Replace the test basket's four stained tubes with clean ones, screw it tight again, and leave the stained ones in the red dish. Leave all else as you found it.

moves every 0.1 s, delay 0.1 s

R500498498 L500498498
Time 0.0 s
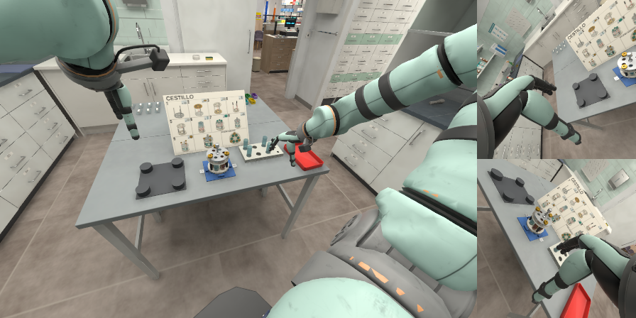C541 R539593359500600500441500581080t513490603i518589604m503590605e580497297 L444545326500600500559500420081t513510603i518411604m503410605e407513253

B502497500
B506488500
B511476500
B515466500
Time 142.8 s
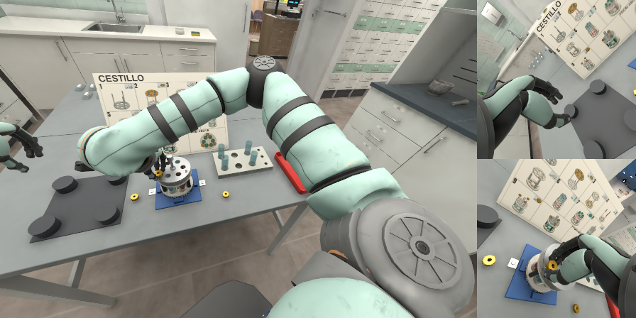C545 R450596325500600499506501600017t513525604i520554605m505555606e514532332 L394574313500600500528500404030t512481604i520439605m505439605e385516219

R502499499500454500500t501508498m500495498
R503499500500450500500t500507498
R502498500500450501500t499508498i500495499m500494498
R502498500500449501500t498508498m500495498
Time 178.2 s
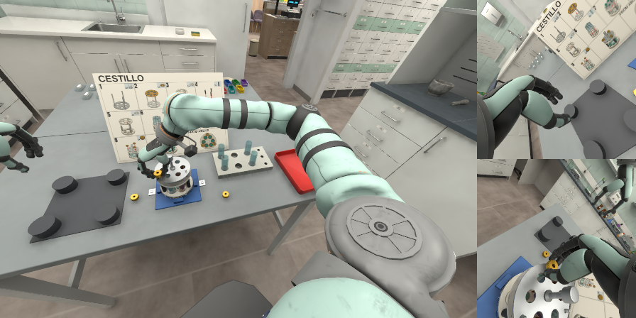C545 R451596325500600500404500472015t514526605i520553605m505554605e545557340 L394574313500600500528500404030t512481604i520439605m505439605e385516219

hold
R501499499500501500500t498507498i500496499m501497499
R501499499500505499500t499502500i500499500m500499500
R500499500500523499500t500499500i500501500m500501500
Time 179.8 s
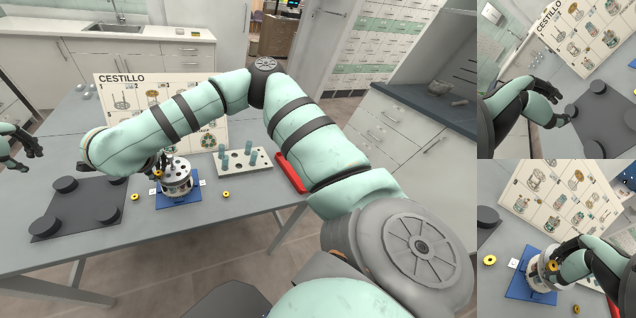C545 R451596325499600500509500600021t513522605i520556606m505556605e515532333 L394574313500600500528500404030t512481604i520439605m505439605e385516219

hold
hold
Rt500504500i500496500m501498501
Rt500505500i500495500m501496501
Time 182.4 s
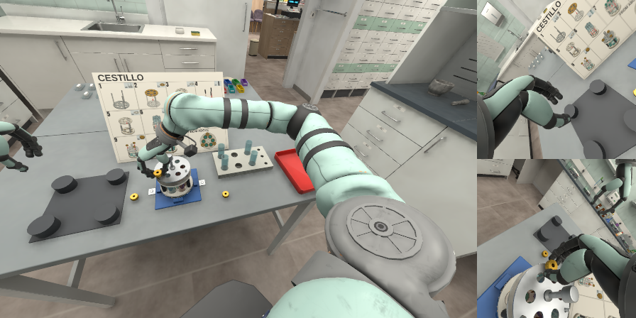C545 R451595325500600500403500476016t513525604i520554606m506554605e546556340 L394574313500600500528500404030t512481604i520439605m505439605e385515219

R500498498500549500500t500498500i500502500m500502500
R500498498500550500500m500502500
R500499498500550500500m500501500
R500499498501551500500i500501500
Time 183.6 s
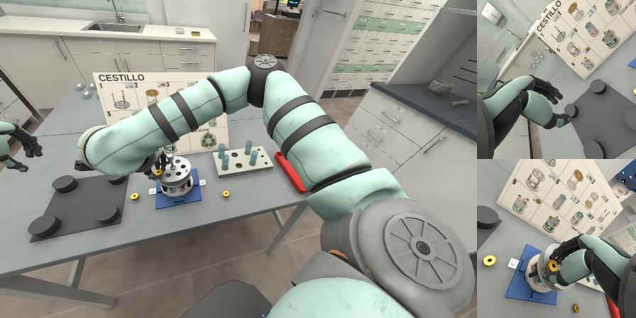C545 R451595325499600500509500600022t513522604i520557606m506557605e514531332 L394574313500600500528500404030t512481604i520439605m505439605e385515219

hold
hold
Rt500505500i500495500m500495500
hold
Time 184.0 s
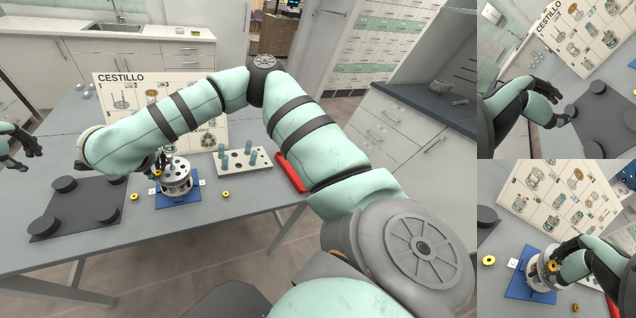C545 R451595325500600500509500600022t513522604i520556606m506557605e514531332 L394574313500600500528500404030t512481604i520439605m505439605e385515219

Rt499500500i500498500m500499500
R502499499500496500500t500503499i500498499m499499499
R502499499500478500500t500508498i499496498m499497498
R502499499500459500500t501510497i499495498m500495498e535537519
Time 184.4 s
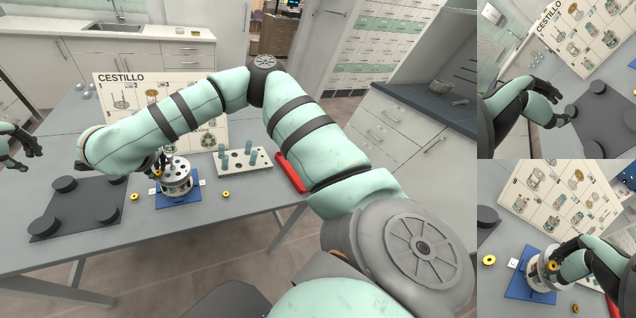C545 R451595325500600500507500600018t513524605i520554606m506555606e515532332 L394574313500600500528500404030t512481604i520439605m505439605e385515219

R502499500500451500500
R503499500500449501500t500509497i500494498m500494498
R502498500500449501500
R501498500500449501500
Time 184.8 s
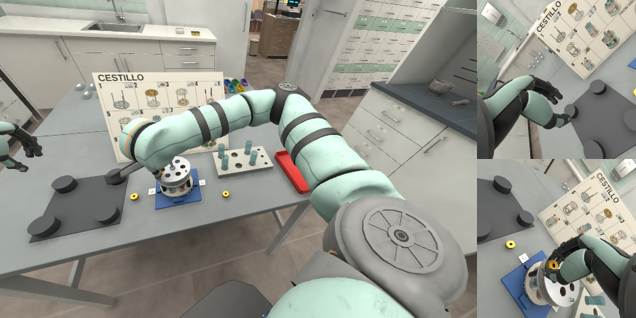C545 R451596325501600499442501582015t514526604i520553605m505554605e531547339 L394574313500600500528500404030t512481604i520439605m505439605e385515219

R501499500500448501500i499494499
R501498500500449501500
R501498500500449501500
R500499501499452501500
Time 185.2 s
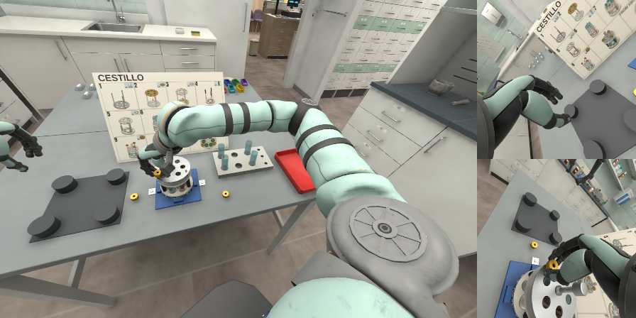C545 R451595325501600500402501518014t514526604i521553605m505554605e545554340 L394574313500600500528500404030t512481604i520439605m505439605e385515219

R500498500499470501500
hold
hold
R500498500500500501500t497506499i499496499m500498500
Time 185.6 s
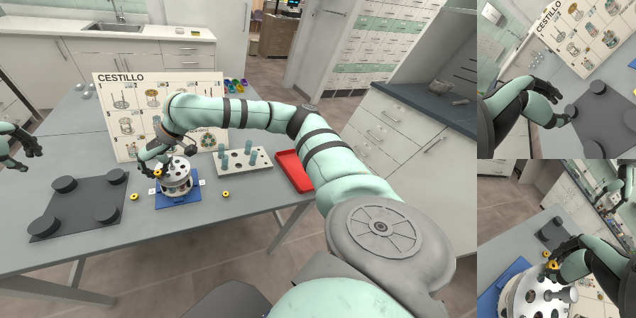C545 R451595325500600500404500472014t514526604i521553606m505553605e545557340 L394574313500600500528500404030t512481604i520439605m505439605e385515219

hold
R501499499500500500500m500498499
R501499499t499505499i499497499
R500499500500501500500t500502500i500499500m500499500
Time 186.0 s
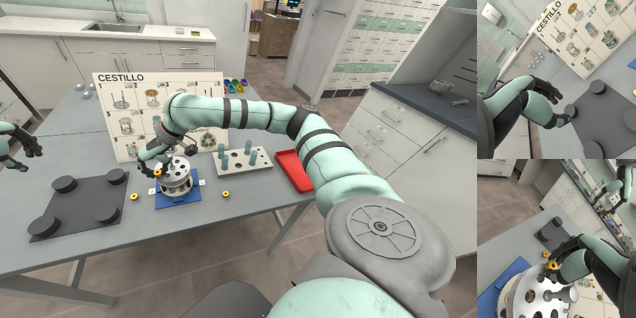C545 R451595325500600500404500472015t513525604i520553606m505554605e545557340 L394574313500600500528500404030t512481604i520439605m505439605e385515219

R501499500500505500500t501499500i500501500m500501500
R501499499500523499500t501499500i500501500
R501499499500541499500t500498500i500502500m500502500
R501498498500548500500t500498500i500502500m500502500
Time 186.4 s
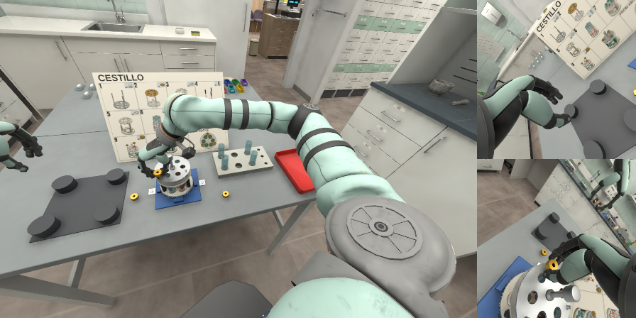C545 R451596325501600500401501488018t513524605i521555606m505555605e546555340 L394574313500600500528500404030t512481604i520439605m505439605e385515219

R500497498500550501500
R500498498501551500500
R500498498500551500500i500501500
R499498498500551500500
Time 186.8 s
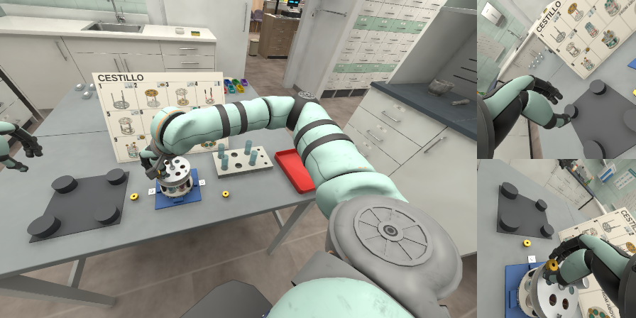C545 R451596325500600499419501559022t513522605i521557606m505557606e539549340 L394574313500600500528500404030t512481604i520439605m505439605e385515219

R500498498501551499500
R500498498501551499500t499500500
R500498499501547499500
R501497499501529499500
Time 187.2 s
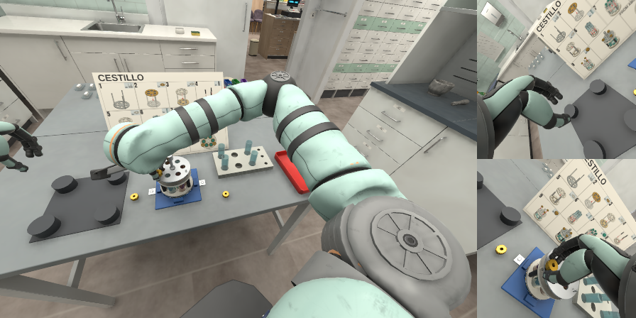C545 R451596325499600499483501599022t513522605i521557606m505557606e521537335 L394574313500600500528500404030t512481604i520439605m505439605e385515219

hold
R502498499500502499500
hold
hold
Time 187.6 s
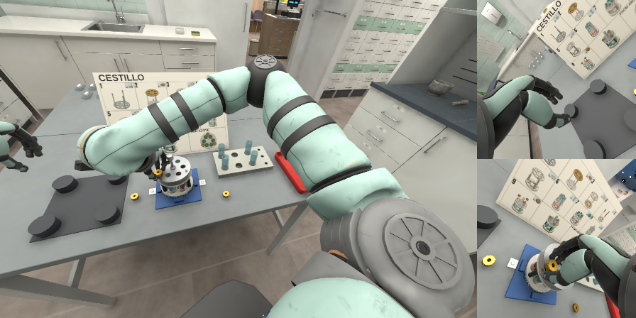C545 R451595325500600500510500600022t513522605i521557606m505557606e514531332 L394574313500600500528500404030t512481604i520439605m505439605e385515219

Rt500503500i499495500m500497500
R501499499500499500500t500505500i499494500m500495500
R501499499t500503500i499497500m500497500
R501499499500496500500t500504499i500497499m500498499
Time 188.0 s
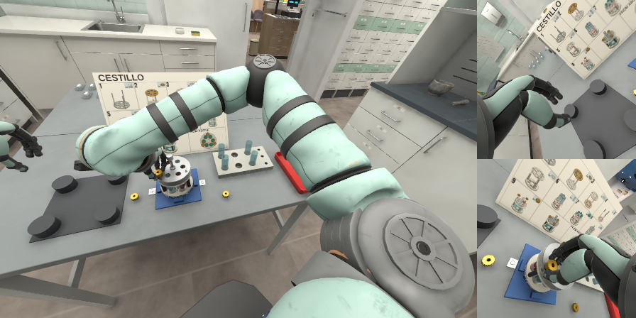C545 R451595325500600500509500600018t513524605i520554606m505555606e514531332 L394574313500600500528500404030t512481604i520439605m505439605e385515219

R501499499499478500500t501508497i499495498m500497498
R501499499499459500500t501511497i499493498m500496498
R502499500500451501500t501508498i499494498
R502498500500450501500t501509497i499494498
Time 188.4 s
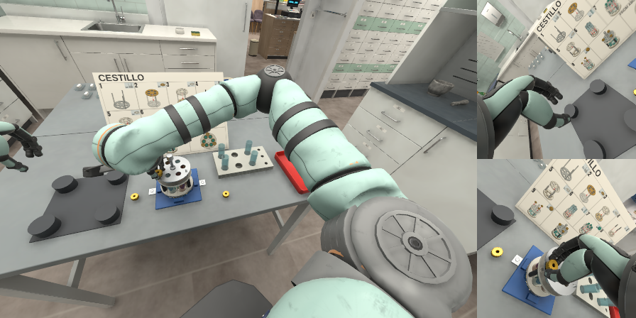C545 R451595325501600499476501597015t513526604i520554606m505555605e522538336 L394574313500600500528500404030t512481604i520439605m505439605e385515219

R502498499500449501500
R501497499500449501500
R501497500500449501500
R501496500500449501500
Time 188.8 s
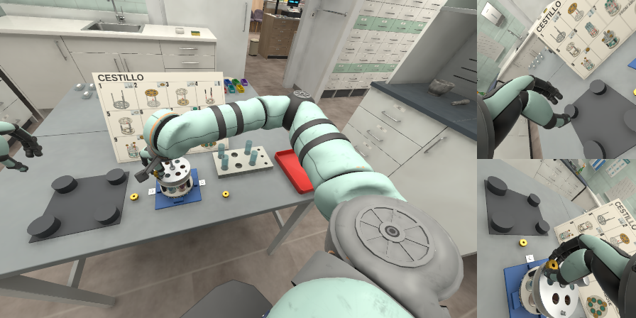C545 R451595325501600500416501553015t513526604i520554606m505554605e540550340 L394574313500600500528500404030t512481604i520439605m505439605e385515218

R501496500500449501500e510516499
R500497500499453501500
R499498500499470501500
hold
